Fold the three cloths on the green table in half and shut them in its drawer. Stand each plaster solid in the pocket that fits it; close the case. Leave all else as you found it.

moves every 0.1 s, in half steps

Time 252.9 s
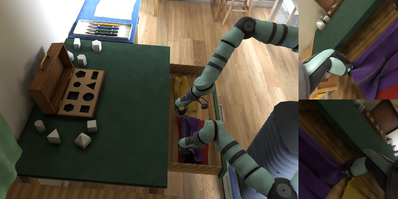C550 R548736438513599499401513506000t514530605i518542606m503538605e605643480 L548735387513599499599487494000t516458600i517449604m505474598e608684324

R523444500500500496500 L523444500
R530440499 L527440498499500496500
R535436497 L533436498
R540434498500500496500 L540434498500500496500
R544436498 L544436496500500496500
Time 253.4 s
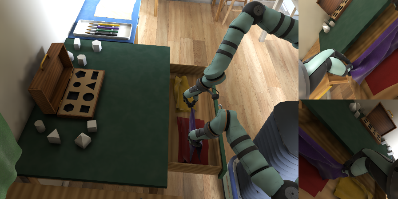C550 R556719438516599499401516506000t514530605i518542606m503538605e610629484 L557719386516599499599484494000t516458600i517449604m505474598e608677319

R544438498500500496500 L544436498500500496500
R546436497500500494500 L546436497499500496500
R551434498e529448515 L551434498498500494500
R555434498500500496500e533446513 L554432496500500494500
R559434497500500494500 L559434497500500494500
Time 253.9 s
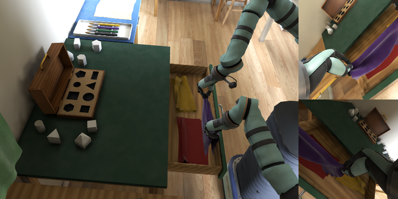C550 R570702437519598499402519506000t514530605i518543606m503538605e618614489 L571702385519598499598481494000t516458600i517449604m505474598e607665314

R562446495500500494500 L563446497500500494500
R569466495500500494500 L569464495500500494500
R573482495500500494500 L575482495500500494500
R575494495 L575494495500500494500
R573502495500500496500 L573500495
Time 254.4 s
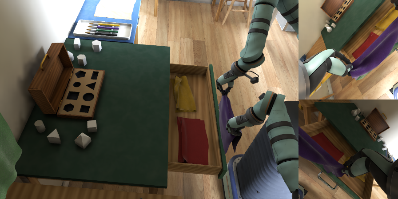C550 R590696436523597498403523506000t514530605i518543606m503538605e625606493 L590696384523597499597477494000t516458600i517449604m505474598e609654309

R570504497500500494500 L570504497498500494500
R554512496 L552512497
R530524499 L530524499500500496500
R509534501501500497500 L511534500
R500538500 L500538500
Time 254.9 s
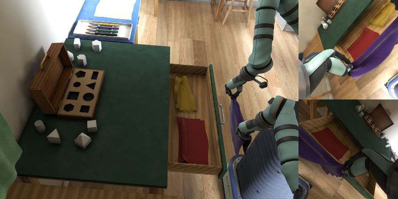C550 R599702435526597499403526506000t514530605i518543606m503538605e624607492 L599702384526597498596474494000t516458600i517449604m505474598e609655308

R494538500 L494538500
R488538502 L490538502e503546501
R478536504 L479536502
R467528502e480524488 L467528502
R458520503e483522489 L458520503
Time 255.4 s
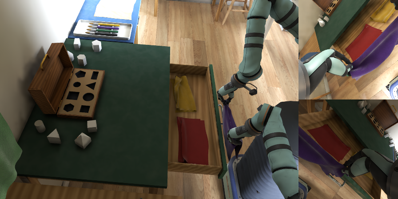C550 R592712436526597499404526506000t514530605i518543606m503538605e618614489 L593712384526596498596474494000t516458600i517449604m505474598e610665309

R455514505e486518492 L455514505
R461508504 L460508502
R471504503 L471502503
R484498502 L484498502
hold
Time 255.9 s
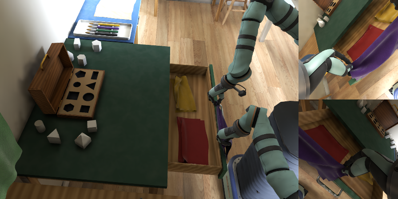C550 R584715436526597499404526506000t514530605i518543606m503538605e616617488 L584715385526597498596474494000t516458600i517449604m505474598e610668310

L500496500
hold
hold
hold
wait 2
R494506500 L496506500
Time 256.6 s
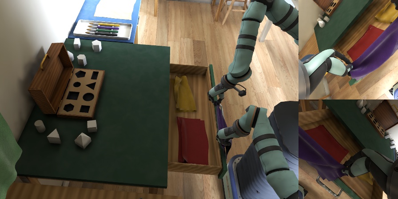C550 R583715436526597498404526506000t514530605i518543606m503538605e616617488 L584715385526597498596474494000t516458600i517449604m505474598e610668310

R484516502 L485514501
R475524503 L475524503499500503500
R469530503499500503500 L467530504
R465534503 L465532503501500502500
R463534504 L465534503
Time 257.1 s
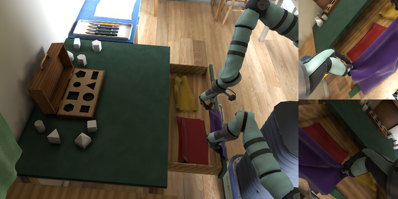C550 R575723437525597498403525506000t514530605i518543606m503538605e612624486 L575723385525597498597475494000t516458600i517449604m505474598e610674313

R463532504501500504500 L462534502501500504500
R463532504 L462532502
R463532504499500503500 L462532502500500504500
R461532504500500504500 L461532504
R461532504 L461530504500500504500
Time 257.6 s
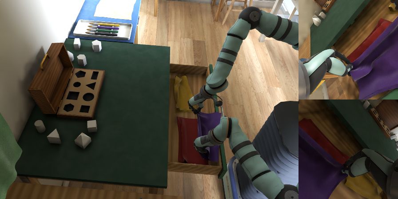C550 R563733437523597499403523506000t514530605i518543606m503538605e608634483 L564733386523597498597477494000t516458600i517449604m505474598e610680317

R463530504500500504500 L463530504500500506500
R465528503500500506500 L465530503500500506500
R467528502501500508500 L467528502500500506500
R469524503499500509500 L469524503501500508500
R469520503499500509500 L469520503501500508500
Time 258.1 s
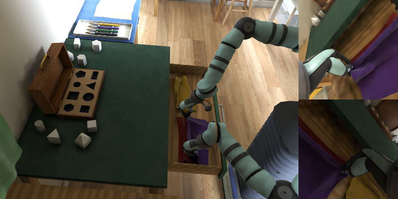C550 R553742438518598499402518506000t514530605i518543606m503538605e605644480 L553742387518598498598482494000t516458600i517449604m505474598e610685323

R471518503501500508500 L471516503501500508500
R475514501500500506500 L475514501501500508500
R479510502500500506500 L479510502
R484506502500500506500 L483506500502500506500
R493502503 L492502501
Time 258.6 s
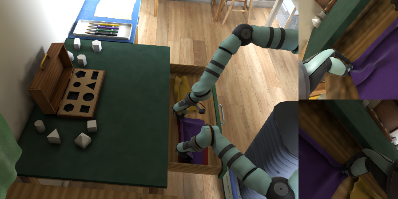C550 R546746438513599499401513506000t514530605i518543606m503538605e605650477 L546746387512599499599488494000t516458600i517449604m505474598e609687326

L500498500499500503500
hold
hold
R503498501501500502500t506543473i495470481 L501498502501500502500t502475482
R500498500500500504500t503533483i497479489m501493494 L500498500501500504500t500484490i500518492m499493503
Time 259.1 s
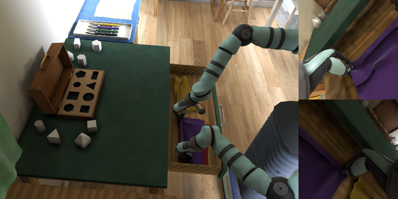C550 R546746438511599499401511506000t514531605i518543606m503538605e604650477 L546746387511599499599489494000t516458600i517449604m505474598e609688327

R500498500500500506500t500509496i499499498m500510500 L500498500500500506500t498504501i500504499m498480507
R502498499500500506500t499491500i499514500m500518500 L500496500500500506500t496520504i500493501m498471508
R502498499500500506500t499488500i500518500 L503496501500500506500t495524504i499492501m499475505
R503498501500500506500t499485501i500518499m500515500 L503498501500500506500t496525504i499491501m501478502
R503498501500500506500t500492500i500508499m500507500 L500498500500500506500t499511501i500496500m501490500
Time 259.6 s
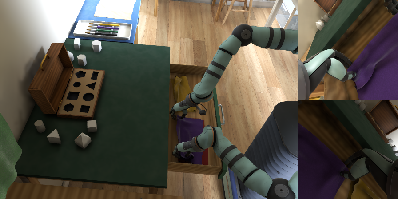C550 R545746438505600499400505506026t513520605i518560605m503558605e605650477 L545746387505600499600495494027t512481604i517441605m504442605e610689326

R501498502500500506500t500498500i500501500m500503500 Lt500502500i500499500m500497500
Ri500498501 L502498499501500502500
L503498501501500502500
hold
hold
L502496499
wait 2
